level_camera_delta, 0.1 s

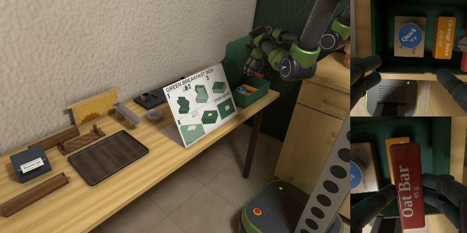R 485 652 1435, -4 100 5, 71 -1 70, 27, tips 0 -21 145, 12 22 146, -12 23 146. L 427 584 1320, -12 98 17, 75 -2 66, 66, tips 0 43 146, 12 -41 147, -12 -41 147. Base. Camera 794, 0 56 83, 100 0 0

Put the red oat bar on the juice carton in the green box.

R486547489500500501485t500514496i500487495m500489497 L454463503504520495499t500500500i500500500m500500500 B500500500
